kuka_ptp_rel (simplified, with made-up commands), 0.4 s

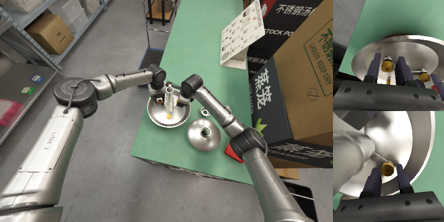R joints 49 15 -53 78 52 -92 -32, 582 -57 92, 4 18 -98, 98 -21 1, 34. L joints 81 13 -108 62 103 -73 -116, 594 68 92, -19 -6 -98, 31 -95 0, 33. Torso joints 468. Base. Camera 221 4 716, 43 3 -90, 6 -100 0

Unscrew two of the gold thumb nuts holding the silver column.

R: PTP_REL {A1 -1.97, A2 -0.42, A3 1.72, A4 2.35, A5 -4.44, A6 -0.78, A7 15.42}
L: PTP_REL {A1 -0.19, A2 -1.80, A3 0.00, A4 -1.88, A5 -1.15, A6 -2.43, A7 -14.41}
